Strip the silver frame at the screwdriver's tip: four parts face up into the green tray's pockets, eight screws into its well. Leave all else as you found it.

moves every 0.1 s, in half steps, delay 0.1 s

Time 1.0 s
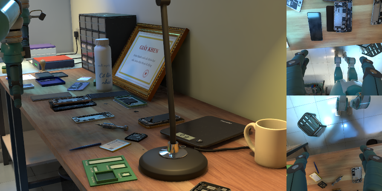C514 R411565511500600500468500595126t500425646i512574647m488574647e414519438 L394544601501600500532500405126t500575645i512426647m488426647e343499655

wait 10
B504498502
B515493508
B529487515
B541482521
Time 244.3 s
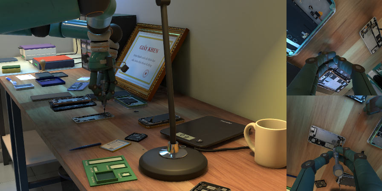C514 R464580561500600500570500571004t500490645i512511646m488512646e469500490 L460588599481595477466472410000t500506645i512496646m488497646e401526635

R500500502500606500500i500486494m500483492
R503500504502606500500e497488507
R503498504502606500500
R502498502500606500500
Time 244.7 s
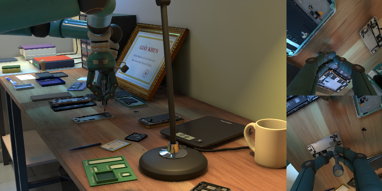C514 R464580562500600500600500501004t500490645i512510646m488512646e468499491 L460588599481595477467472410000t500506645i512496646m488497646e401526635

R502500502500606500500
R502500502502606500500e497486505
R502500500502598500500
R500504500500562500500
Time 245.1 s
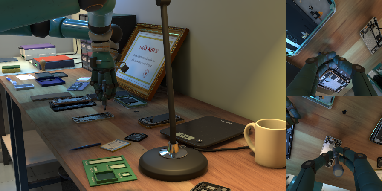C514 R464580562500600500572500431004t500490645i512510646m488512646e468497491 L460588599481595477466472410000t500506645i512496646m488497646e401526635

R500510498
R500510500500504500500t500517491i500488495m500485493
R500508500t500513493i500491496m500488495
R500508500
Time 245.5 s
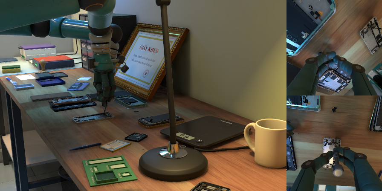C514 R464581562500600500558500418004t500490645i512511646m488512646e468497492 L460588599481595477467472410000t500506645i512496646m488497646e401526635

R500506500
R500504500t500514494
R500504500
Rt500515493m500487495
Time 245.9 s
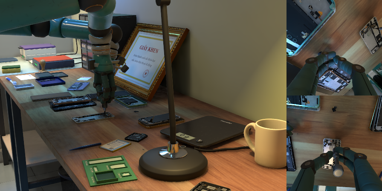C514 R464582562500600500558500418004t500490645i512510646m488512646e468498492 L460588599481595477466472410000t500506645i512496646m488497646e401526635

Rt500517492i500489496m500486494
Rt500519491i500488495m500484493
Rt500520490i500487495
Ri500487494
hold
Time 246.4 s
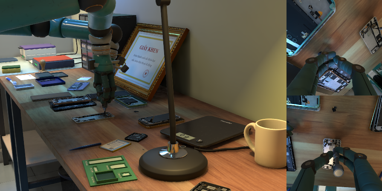C514 R464582562500600500558500418004t500490645i512510646m488512646e468498492 L460588599481595477466472410000t500506645i512496646m488497646e401526635

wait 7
R500500500
R500498500
R500498500t500517491i500489495m500485493
Rt500513494i500492497m500488495
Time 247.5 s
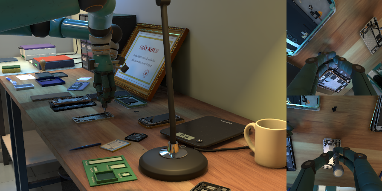C514 R464582562500600500558500418004t500490645i512510646m488512646e468498492 L460588599481595477467472410000t500506645i512496646m488497646e401526635

R498500500
R498502500
R500504500
hold
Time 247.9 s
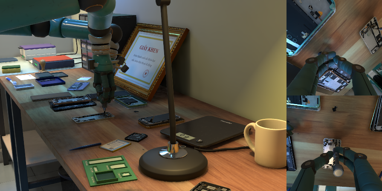C514 R464582562500600500558500419004t500490645i512511646m488512646e468498492 L460588599481595477466472410000t500506645i512496646m488497646e401526635

R500504498t500515493i500490496m500487495
Rt500517492i500489495m500485494
Rt500519491i500487495m500484493
Rt500519490i500486494m500483492
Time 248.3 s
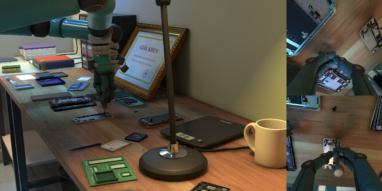C514 R464582562500600500558500419004t500490645i512511646m488512646e468498492 L460588599481595477467472410000t500506645i512496646m488497646e401526635

hold
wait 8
R500504500500496500500
R500504500500470500500
R498504498498442500500
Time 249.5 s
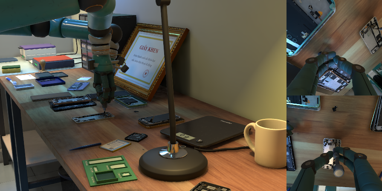C514 R464582562500600500559500419004t500490645i512510646m488512646e468498492 L460588599481595477466472410000t500506645i512496646m488497646e401526635

R498504498498418500500e502506498
R498504498500402500500
R500504498500396500500e501504496
R499504496498396500500
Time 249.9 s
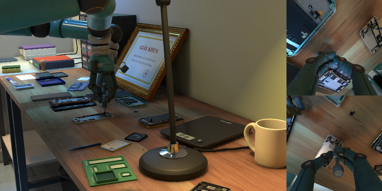C514 R464582562500600500596500471004t500490645i512510646m488512645e468499491 L460588599481595477467472410000t500506645i512496646m488497646e401526635

R499504496498396500500
R497504496498396500500
R499504496500396500500e501504496
R501504496500404500500
